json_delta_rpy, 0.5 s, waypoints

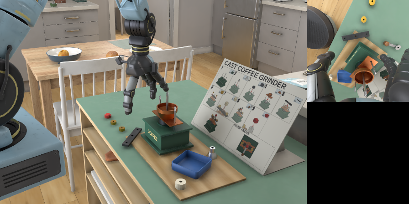R 634 235 950, 0 0 -100, 95 32 0, 133, tips 0 -80 176, 30 125 157, 0 77 179, -30 125 157. Camera -69 -703 1445, 58 71 -39, 78 -63 0

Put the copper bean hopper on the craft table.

{"arm": {"position": {"x": 20.0, "y": -29.9, "z": 11.0}, "rotation": {"roll": 0.1, "pitch": 0.0, "yaw": -11.4}, "grip": 0.68, "thumb": {"thumb_x": 0.0, "thumb_y": 12.9, "thumb_z": -0.6}, "index": {"index_x": 0.0, "index_y": -0.8, "index_z": 0.8}, "middle": {"middle_x": 0.0, "middle_y": -20.4, "middle_z": -0.9}, "ring": {"ring_x": 0.0, "ring_y": -0.1, "ring_z": 0.1}}}
